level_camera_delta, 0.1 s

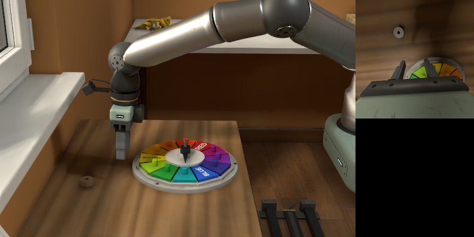R -130 523 1127, -6 100 1, 8 -1 100, 50. Base. Camera 603, 0 37 93, 100 0 0

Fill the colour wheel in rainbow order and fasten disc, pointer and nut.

R455518481499477503500 B500500500
